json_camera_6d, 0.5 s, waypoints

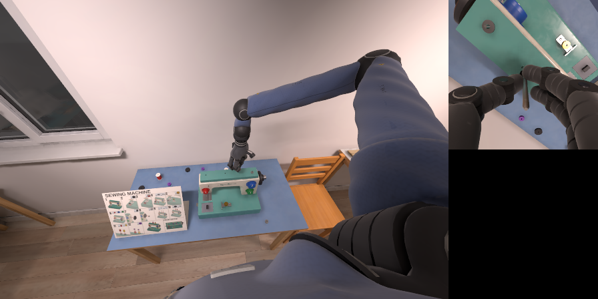R 81 96 862, 0 71 70, -69 51 -51, 2, tips 0 -10 176, 15 8 176, -15 21 178. Base. Head -20 45. Camera 1744, 0 -70 -71
{"arm": {"position": [0.081, 0.096, 0.862], "rotation": [0.724, 0.485, -0.490, -0.689, 0.511, -0.513], "gripper": 0.002, "thumb": [0.000, -0.010, 0.176], "index": [0.015, 0.008, 0.176], "middle": [-0.015, 0.021, 0.178]}, "base": [0.000, 0.000, 0.000], "head": [-0.349, 0.784]}

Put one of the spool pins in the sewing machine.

{"arm": {"position": [0.081, 0.099, 0.866], "rotation": [0.724, 0.486, -0.489, -0.690, 0.511, -0.513], "gripper": 0.001, "thumb": [0.000, -0.005, 0.174], "index": [0.015, 0.002, 0.173], "middle": [-0.015, 0.021, 0.178]}, "base": [0.000, 0.000, 0.000], "head": [-0.349, 0.784]}
